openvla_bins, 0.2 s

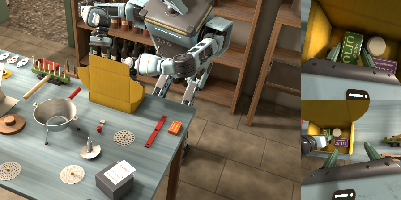R -277 -218 1953, -10 99 8, -99 -11 7, 79. L -142 6 1943, -24 95 20, -92 -29 27, 61. Base. Camera 1265, 5 -77 -64

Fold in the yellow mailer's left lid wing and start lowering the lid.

128 128 128 128 128 128 184 128 120 121 128 128 128 141 128 128 128
